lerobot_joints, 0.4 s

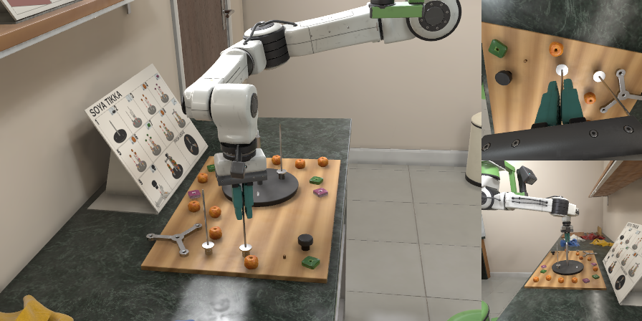R joints -1 81 -93 83 -99 86 -27, 701 370 938, 0 0 -100, 94 35 0, 9. Torso joints 456. Base. Camera 475 1347 1494, 20 -89 -41, -98 -20 -6
{"j1.pos": -0.6, "j2.pos": 80.5, "j3.pos": -93.3, "j4.pos": 82.9, "j5.pos": -99.0, "j6.pos": 85.7, "j7.pos": -26.5, "grip.pos": 10, "t1.pos": 455.7, "forward.pos": 0.0, "left.pos": 0.0, "turn_left.pos": 0.0}

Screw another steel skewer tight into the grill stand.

{"j1.pos": -0.6, "j2.pos": 80.9, "j3.pos": -93.1, "j4.pos": 83.1, "j5.pos": -98.6, "j6.pos": 86.0, "j7.pos": -26.4, "grip.pos": 0, "t1.pos": 455.8, "forward.pos": 0.1, "left.pos": 0.0, "turn_left.pos": 0.0}
